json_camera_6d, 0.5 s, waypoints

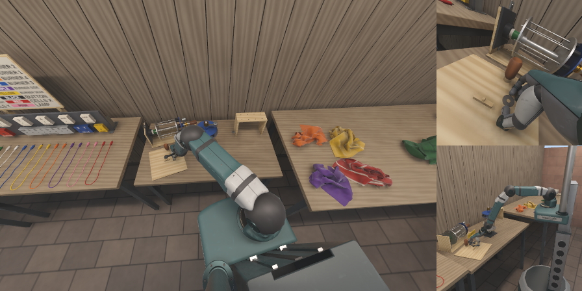R -336 75 1078, -29 63 72, -34 -77 54, 18, tips 17 23 106, 18 68 107, 6 44 74. Camera 926, 0 -58 -82
{"arm": {"position": [-0.336, 0.075, 1.078], "rotation": [-0.893, 0.087, -0.442, -0.343, -0.768, 0.541], "gripper": 0.018, "thumb": [0.017, 0.023, 0.106], "index": [0.018, 0.068, 0.107], "middle": [0.006, 0.044, 0.074]}}

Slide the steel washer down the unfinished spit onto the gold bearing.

{"arm": {"position": [-0.336, 0.077, 1.081], "rotation": [-0.893, 0.088, -0.442, -0.343, -0.767, 0.541], "gripper": 0.015, "thumb": [0.017, 0.022, 0.106], "index": [0.019, 0.058, 0.107], "middle": [0.006, 0.044, 0.074]}}
